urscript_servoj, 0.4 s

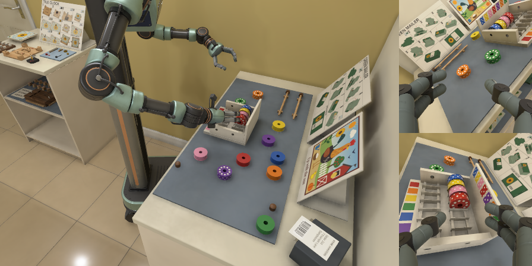R joints -36 50 105 121 -25 -25, 405 -309 125, 67 58 -47, 74 -55 37, 56, tips 0 -37 145, 12 36 146, -12 37 147. L joints -19 15 107 77 -48 -19, 451 137 145, 60 -71 -37, -76 -36 -54, 55, tips 0 37 145, 12 -35 146, -12 -36 147. Torso joints 907. Base. Camera 264 -1167 782, 2 76 -66, 100 -2 0
servoj([-0.6212, 0.8742, 1.8304, 2.1078, -0.4424, -0.4389]) # right
rq_move(141) # right
set_thumb([0.000, -0.037, 0.145]) # right
set_index([0.012, 0.036, 0.146]) # right
set_middle([-0.012, 0.037, 0.147]) # right
servoj([-0.3320, 0.2637, 1.8710, 1.3471, -0.8453, -0.3231]) # left
rq_move(143) # left
set_thumb([0.000, 0.037, 0.145]) # left
set_index([0.012, -0.035, 0.146]) # left
set_middle([-0.012, -0.036, 0.147]) # left
set_torso([0.907])
set_base([0.000, 0.000, 0.0000])

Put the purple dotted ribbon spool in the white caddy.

servoj([-0.6223, 0.8755, 1.8298, 2.1132, -0.4420, -0.4435]) # right
set_index([0.012, 0.035, 0.147]) # right
set_middle([-0.012, 0.036, 0.147]) # right
servoj([-0.3332, 0.2624, 1.8731, 1.3447, -0.8451, -0.3222]) # left
set_thumb([0.000, 0.036, 0.145]) # left
set_base([-0.002, -0.018, -0.2155])
